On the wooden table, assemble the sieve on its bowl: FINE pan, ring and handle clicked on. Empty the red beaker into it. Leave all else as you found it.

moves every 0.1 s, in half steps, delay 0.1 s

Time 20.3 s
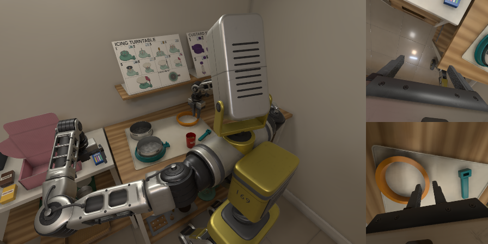C536 R520663494500600500571500430028e581584462 L400642370500600500579500562110e423606304

hold
hold
R498512499
R498522501
R498534501
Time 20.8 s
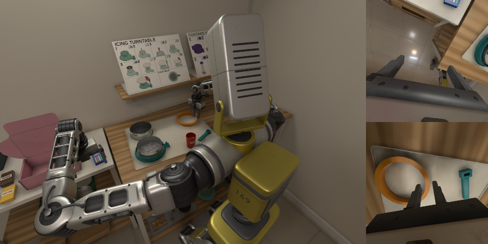C536 R520664494500600500571500430028e580585463 L400642370500600500579500562110e423606304

R498538501e499532504
R500538500
R502534501
R500520500
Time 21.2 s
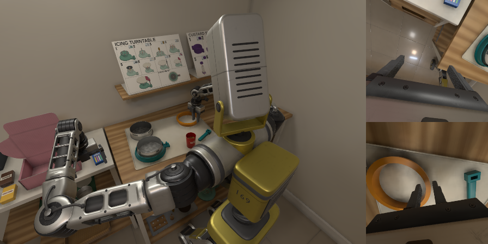C536 R520671494500600500571500430028e579590463 L400642370500600500579500562110e423606304

hold
R500500500
R500500500500500500472
hold
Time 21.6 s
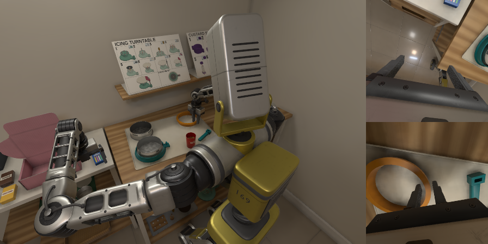C536 R520674494500600500571500430028e579591463 L400642370500600500579500562110e423606304

hold
hold
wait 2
R500474500 L516504517500516500491
R499446498500498500500 L534508534500532500475
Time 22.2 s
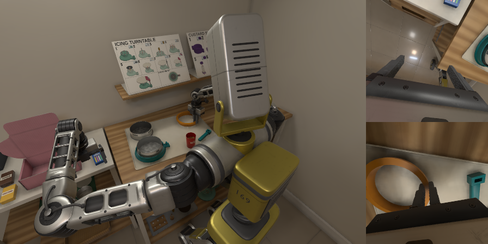C536 R520673494500600500571500430011e579590463 L401642370500600500579500561110e423606305

R488422491500490500500 L551514549500548500500
R474416481500478500500 L560516560500558500484
R450434462500458500500 L567518566500564500500
R430464444500440500500 L567518568500564500483
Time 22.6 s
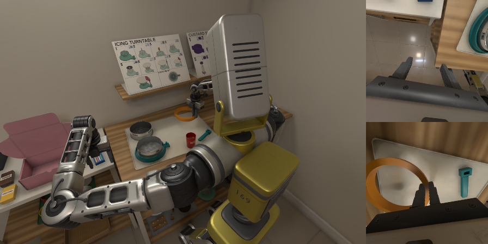C536 R516657491500600500579500439011e578584462 L412645382500600500596500528069e422609314

R418486436500430500500e441488490 L567516568500564500500
R416496434500428500500 L567516566500564500485
R418500434500428500500 L565516565501564498500
R418502434500428500500 L562516562502560499493e507498560
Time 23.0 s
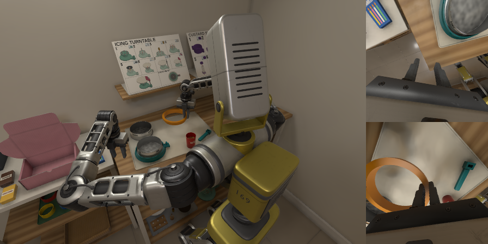C536 R501654479500600500598500479011e568582461 L425648394500600499599500486037e422612325

R416502436500428500500 L549512549502546501500e506492547
R416500434499428502500 L535508532500532500500
R416500434499428502500 L516504517500518500500
R416500434500428500500 L505502505
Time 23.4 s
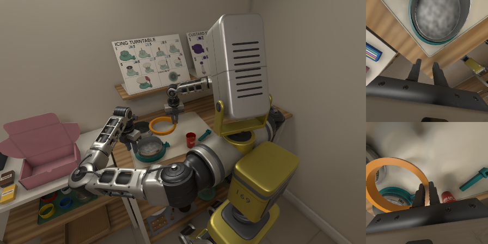C536 R481654463500600500592500539011e549585454 L436651405500600500587500450030e424612336

R418500434500428500500
R424500438499432502500
R438500452499446502500
R457500468502462501500
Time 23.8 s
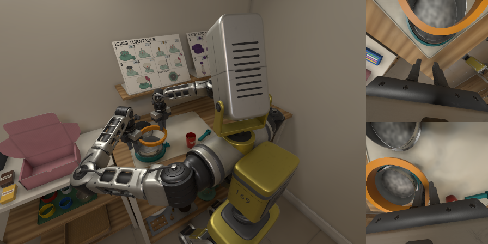C536 R464654450500600499561500579011e534589444 L436651405500600500586500449030e424612336

R478500484502480501500
R491500494499492502500
R498500499
hold
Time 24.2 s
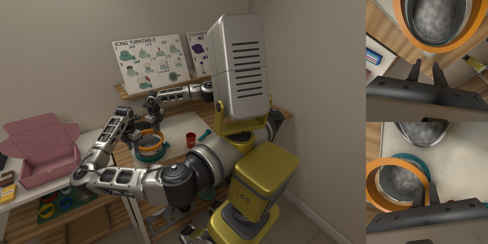C536 R460654446500600500550500586011e531590442 L436651405500600500586500450030e424612336

hold
R497500497507500496500
R495500495513500491500
R495504495512500493500 L500500500
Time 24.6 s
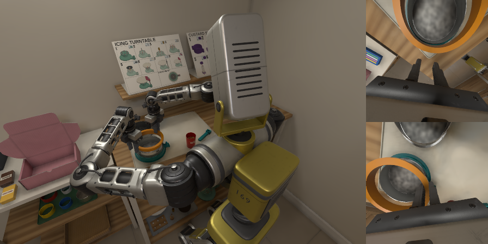C536 R459654446502600503550496586011e529590440 L436651406500600500586500450030e424612336

R499508498507500496500
R501508502
R504504507
R504504507498500501500 L503504505500498500500
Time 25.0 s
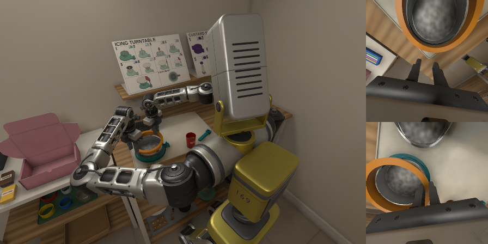C536 R459656446505600508550491586011e527590438 L436651406500600500586500450030e424612336

R503506505495500503500 L506508510500496500500
R501516502493500504500 L510514517
R500524500490500506500 L515516523
R498528499492500506500 L515516523
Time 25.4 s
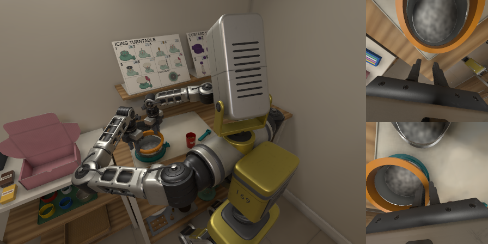C536 R460658447503600504550495586011e529592441 L438653408500600500587500451030e425613340

R500524500495500505500 L513514520
R501514498 L507508512
R501506498498500499500
hold
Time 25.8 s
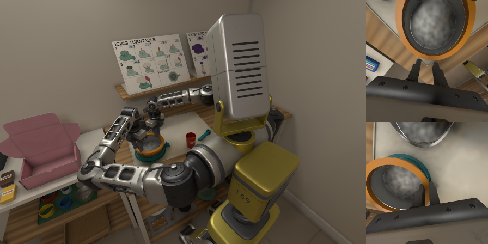C536 R459662447500600500550500587011e530594442 L440655412500600500587500451030e426614342

hold
R500498500500500500511 L501510502
L501518504
L501516502
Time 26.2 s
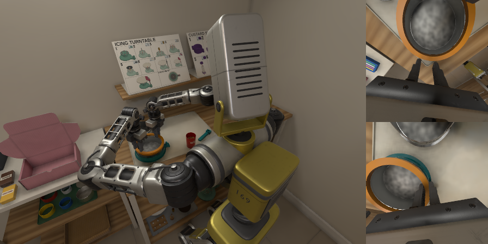C536 R459662447500600500550500587022e530595442 L440656412500600500587500451030e426615342

hold
hold
hold
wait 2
R494494490500500500497 L498510499
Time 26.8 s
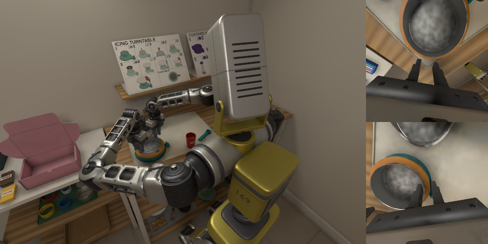C536 R459662447500600500550500587022e530595442 L440658412500600500587500451030e426615342

R488490482 L497522497
R490502485 L497530495
R497520495 L499528498
R502528501 L500528500
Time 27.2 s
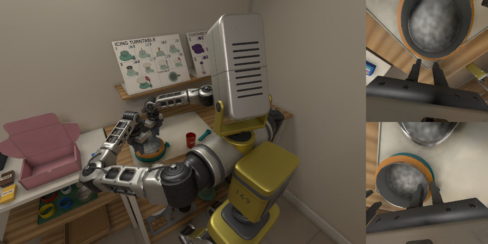C536 R458661444500600500550500587019e529594440 L440662412500600500587500451030e427617341

R500526500 L499526502
R500522500 L500522500
R500520500 L500520500
R499516502 L500516500
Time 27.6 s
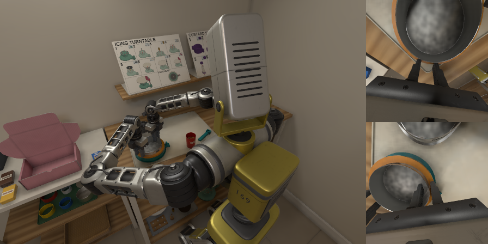C536 R458667444500600500550500587019e528598440 L440667412500600500587500451030e427619341

R499522502 L498522499
hold
hold
R500508500 L498500499
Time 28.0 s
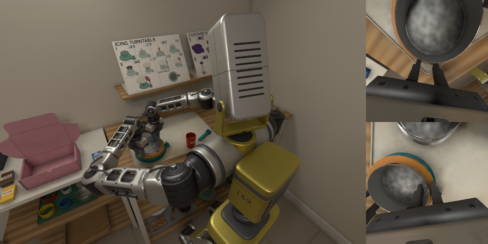C536 R458667444500600501550499587019e528598439 L440667412500600501587500451030e427619341

R501496502 L499480498
R503492505 L494454490
R504490507499500502481 L492436483
R503492505 L491446481
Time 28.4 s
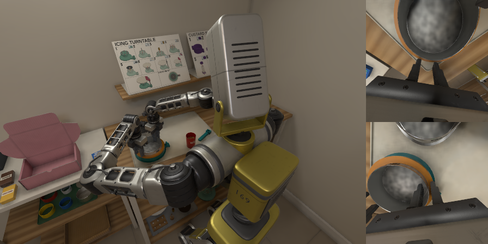C536 R458666445500600500550500587019e529597440 L439661410500600500587500451030e426616340

L491464481
L493482488
hold
R500492500
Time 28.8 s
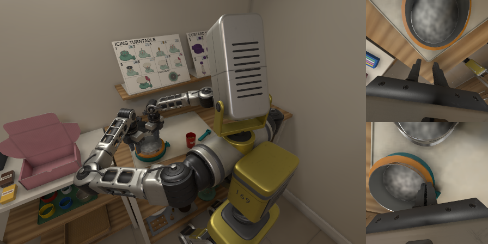C536 R459666445500600500550500587003e529597441 L437654407500600500587500451030e425614338

R500484500
R500484500
hold
R500496500
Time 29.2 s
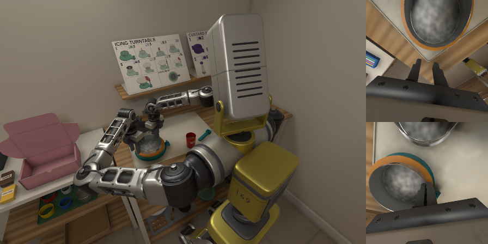C536 R459664445500600500550500587003e529595441 L437654407500600500587500451030e425614338

hold
hold
hold
R500508500
R500518500500500500517
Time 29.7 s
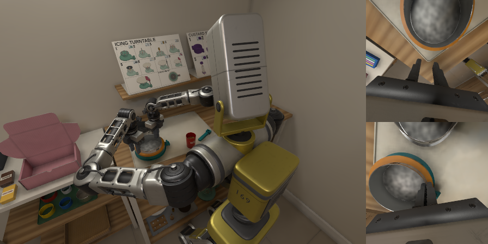C536 R459663445500600500550500587003e529595441 L437654407500600500587500451030e425614338

R501516498
hold
R500502500
hold
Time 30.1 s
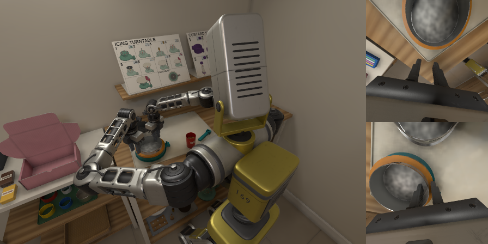C536 R459666445500600500550500587020e529597441 L437654407500600500587500451030e425614338

hold
hold
R500482500 L500484500e497484503
R500462500e500472500 L500472500
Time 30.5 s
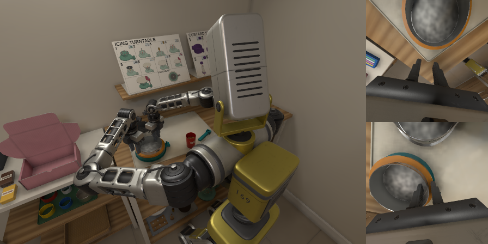C536 R459666445500600500550500587020e529597441 L437654407500600500587500451030e425614338

R500446500 L500478500
R500440500
R500448500
R500462500
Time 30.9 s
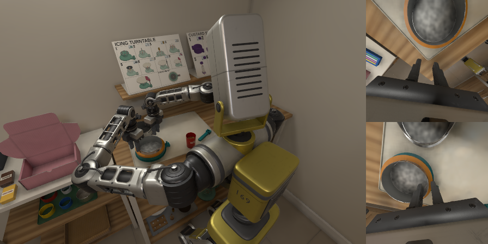C536 R459653445500600500550500587020e530589441 L437651407500600500587500451030e424611338

R501482498
R500494500
hold
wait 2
B499500495
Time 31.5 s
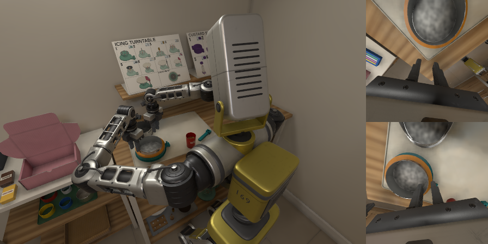C536 R459651445500600500550500587020e530588441 L437651407500600500587500451030e424611338

B497500485
B495500474
B494500464
R502500502 L502500502 B492500455
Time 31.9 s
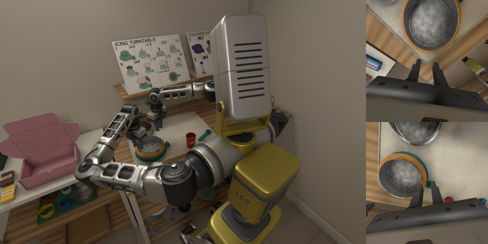C536 R465651449500600500555500584020e535588440 L442651412500600500584500447030e425611342

B491501446
R504500501 B489501438
R502500500500502500500 L500498500 B488501431
B487501426
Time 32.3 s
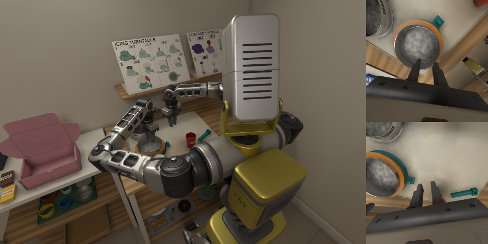C536 R486651458500600500568500573020e552588438 L457651425500600500574500433030e428611358

B487501423
L500500500 B487501421
B487501419
B486501419
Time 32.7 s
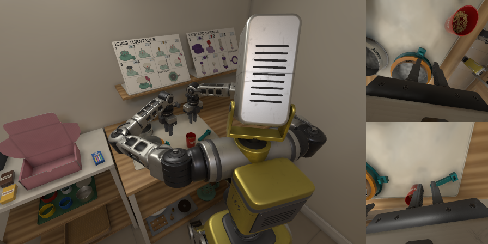C536 R521651464500600500585500552020e582588427 L484651441500600500554500416030e441611386

B486501422
B487501425
B488501430
R500500500 B489500436
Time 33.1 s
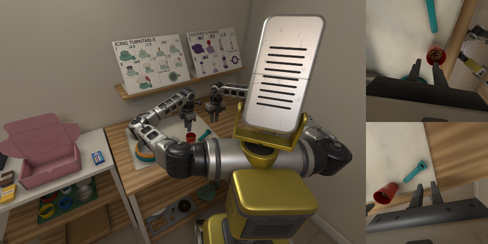C536 R552651462500600500595500532020e603588412 L511651448500600500534500406030e456611404

B491500444
B492500452
R498500501 B493501461
L497500499 B495500470
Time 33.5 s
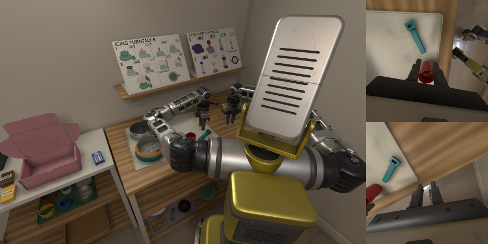C536 R571651457500600500598500517020e614588400 L528651449500600500520500402030e467611414

R497500499 B497500481
B499500492
R497500500500498500500
R497500500 L497500500
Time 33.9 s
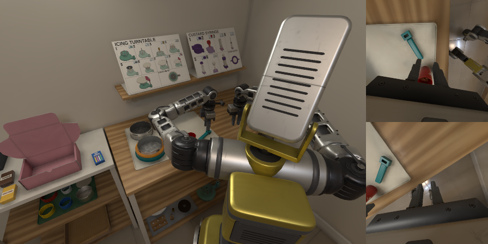C536 R575651456500600500599500514020e616588397 L532650449500600500516500401030e470611416

hold
L500500500
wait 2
R526500496 L506512515500486500503
R551500492 L512524533500468500506
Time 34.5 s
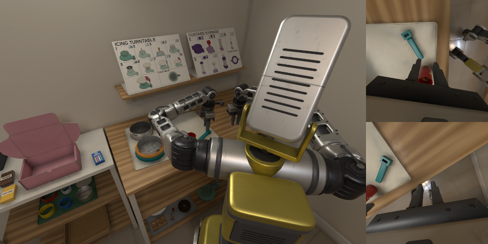C536 R575651456500600500599500515020e618588397 L532651449500600500517500401030e471612416

R561500492 L519536550500452500500
R551500492 L523544562500442500504
R531500495 L521548566500440500500
R512500499 L522544563500442500500
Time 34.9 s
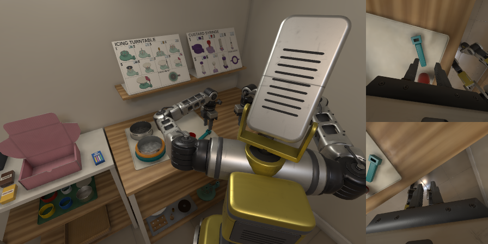C536 R587651454500600500599500515020e628586395 L536659460500600499552499414040e480615419

L517534550502454499500
L512522533503468500500
L506512518503482500500
L503504508500494500503
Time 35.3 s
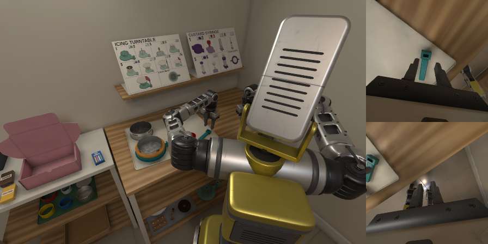C536 R587651454500600500599500515020e628586395 L539665469500600500574500433040e487616420

hold
hold
hold
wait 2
L500512503
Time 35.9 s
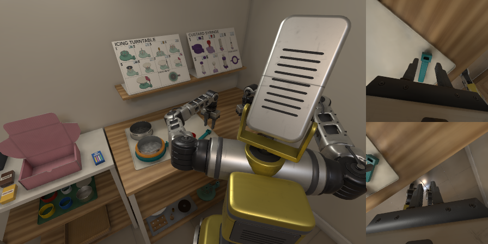C536 R587651454500600500599500515020e628586395 L539666470500600500576500435043e488616420

L500524503
L500536503
L500540500
L500542500
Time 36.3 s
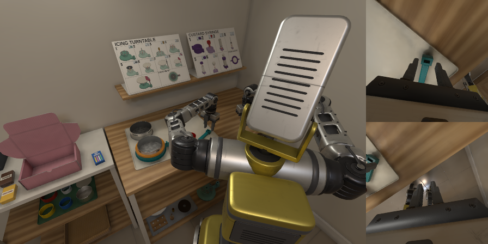C536 R587651454500600500599500515020e628586395 L539671471500600499576500435043e489618420

L500538500
L500522500
L500506500502498499500
L500500500
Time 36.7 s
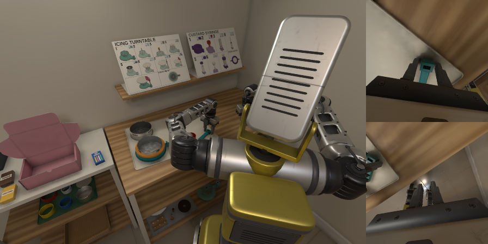C536 R587651454500600500599500515020e628586395 L539677471500600500576500435043e489621419

L500500500500500500460
L500500500500500500460
L500500500500500500469
L500500500
